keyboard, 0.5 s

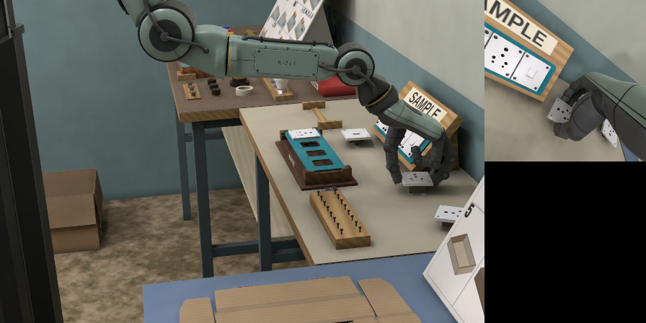R 312 587 1431, 0 100 0, 100 0 -4, 51, tips 20 21 148, 31 92 150, 8 92 149, -13 49 78. Base. Camera 619, -2 36 93, 100 4 0

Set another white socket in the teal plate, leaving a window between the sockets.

> a9 r34 w7 e4 x14 thumb 0 -2 1 middle 0 0 1 ring 0 0 -5
